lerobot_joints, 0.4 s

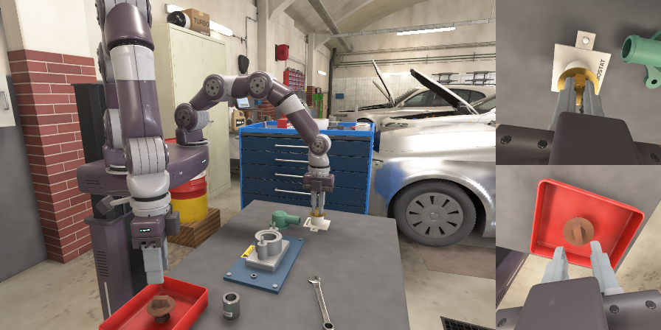R joints 48 13 39 113 0 15 -67, 251 -402 114, 0 1 -100, 31 -95 -1, 31. L joints -8 50 26 65 0 38 -91, 539 118 56, 1 0 -100, -98 17 -1, 11. Torso joints 792. Base. Camera 545 -829 433, -25 94 -23, 97 25 -2
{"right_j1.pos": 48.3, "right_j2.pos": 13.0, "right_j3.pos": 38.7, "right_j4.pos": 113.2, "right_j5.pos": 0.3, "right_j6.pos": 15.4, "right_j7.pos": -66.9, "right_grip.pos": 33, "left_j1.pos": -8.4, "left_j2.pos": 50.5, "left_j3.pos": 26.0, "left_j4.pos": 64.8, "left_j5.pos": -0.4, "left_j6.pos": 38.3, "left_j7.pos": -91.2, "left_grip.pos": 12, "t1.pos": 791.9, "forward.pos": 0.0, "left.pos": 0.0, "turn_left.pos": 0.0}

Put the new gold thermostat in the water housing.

{"right_j1.pos": 48.3, "right_j2.pos": 13.0, "right_j3.pos": 38.8, "right_j4.pos": 113.2, "right_j5.pos": 0.4, "right_j6.pos": 15.4, "right_j7.pos": -67.1, "right_grip.pos": 34, "left_j1.pos": -8.4, "left_j2.pos": 48.1, "left_j3.pos": 25.9, "left_j4.pos": 66.2, "left_j5.pos": -0.5, "left_j6.pos": 39.3, "left_j7.pos": -91.2, "left_grip.pos": 0, "t1.pos": 791.9, "forward.pos": 0.1, "left.pos": 0.0, "turn_left.pos": 0.0}
